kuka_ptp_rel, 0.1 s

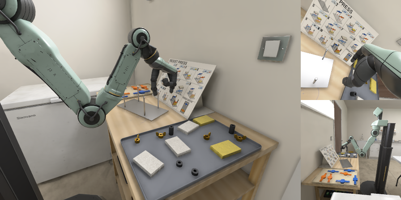R joints 8 19 130 5 -113 -5, 576 -31 160, 0 -1 -100, 100 2 0, 44, tips 20 12 149, 19 100 150, 8 52 89, -13 48 80. Torso joints 621. Base. Camera 247 -593 373, 39 84 -37, 90 -42 -2

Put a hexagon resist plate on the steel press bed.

PTP_REL {A1 -3.26, A2 0.70, A3 -1.20, A4 0.86, A5 0.31, A6 -1.44}
